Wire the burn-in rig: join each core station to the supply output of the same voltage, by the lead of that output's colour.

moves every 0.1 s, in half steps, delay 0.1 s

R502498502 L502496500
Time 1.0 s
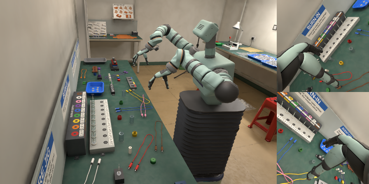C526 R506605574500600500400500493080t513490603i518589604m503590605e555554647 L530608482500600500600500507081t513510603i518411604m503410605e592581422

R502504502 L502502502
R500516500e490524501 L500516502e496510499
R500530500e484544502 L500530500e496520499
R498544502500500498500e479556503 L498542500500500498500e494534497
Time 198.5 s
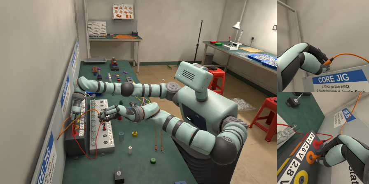C526 R420649451480597487510489401003t511528604i520542605m506546605e486627513 L469598389411538475521583551007t512471604i520451605m505451605e575611369

R511502495515500512500m499490496
R509504505494500517500
R510506515472500517500
R506504517472500500500t504517494i500499499m499488493
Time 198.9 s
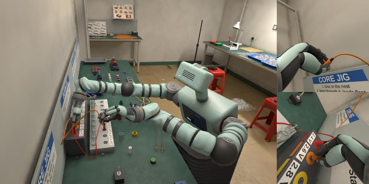C526 R421649451470594484511486402002t509529604i519541605m505547606e484634524 L469599389411538475521583551007t512471604i520451605m505451605e575611369

R497504510484498484500
R494504497503498480500
R495504491518500484500t505517494m498489495
R497504490521500491500
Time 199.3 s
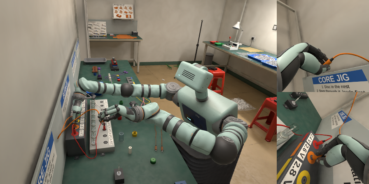C526 R420650452482597482509484402002t510528604i520540605m507547606e485629515 L469598389411538475521583551007t512471604i520451605m505451605e575611369

R507506493518500502500
R514506498516500516500t506517494m498487493
R511508505502500516500
R507508511485500506500
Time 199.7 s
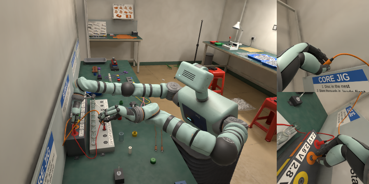C526 R421650451475596490510493401002t510529604i520540605m505547606e485629516 L469598389411538475521583551007t512471604i520451605m505451605e575611369

R503506510484500500500
R501504504492500499500
hold
hold
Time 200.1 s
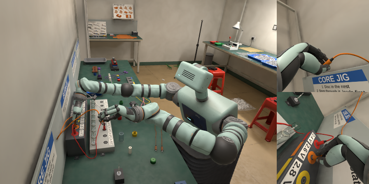C526 R421650452475595483510485402002t511529604i520540605m504547606e484633521 L469598389411538475521583551007t512471604i520451605m505451605e575611369

Rt506517494m500487493
hold
hold
hold
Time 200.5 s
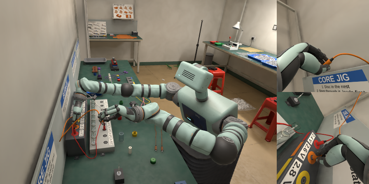C526 R421650452475595483510485402002t511529604i520540605m506547606e484633521 L469598389411538475521583551007t512471604i520451605m505451605e575611369

Lt500487496i499509497
hold
Rt506517494i499499499m498488493
Lt502485495i498507497
